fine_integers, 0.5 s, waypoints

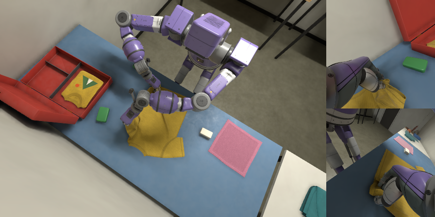R 316 -185 822, 0 -13 -99, -6 99 -13, 27, tips 15 26 124, 20 68 125, 4 67 125, -13 67 122. L 625 -176 914, 0 -14 -99, -99 14 -2, 0, tips 15 -40 124, 22 -51 126, 3 -48 126, -13 -47 122. Base. Camera 777 87 1899, -31 -11 -94, -53 84 8
31604,-18509,82229,998,-31314,2083,2669,1519,2613,12428,2047,6833,12546,416,6730,12518,-1295,6746,12183,62526,-17579,91421,20011,-22970,1658,0,1504,-4015,12442,2223,-5120,12590,299,-4770,12554,-1277,-4714,12192,0,0,0

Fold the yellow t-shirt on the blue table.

31515,-18875,84714,1008,-31377,996,2624,1501,2591,12436,2051,6830,12519,426,6710,12520,-1287,6729,12178,62536,-17553,91447,20008,-22973,1661,43,2018,-7864,10233,1791,-2643,11286,562,-3581,11848,-1276,-4749,12152,-8,-9,0
